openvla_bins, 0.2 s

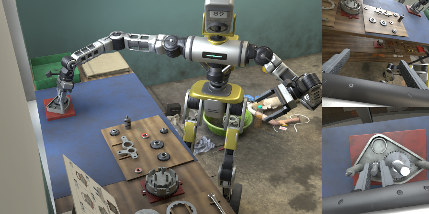R -511 -32 1852, -30 88 36, -47 -47 75, 21. L 416 8 1473, -81 49 32, -11 -66 75, 110. Base. Camera 1864, -2 -85 -53

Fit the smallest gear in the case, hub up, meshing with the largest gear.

128 133 131 128 128 128 0 128 128 128 128 128 128 255 128 128 128
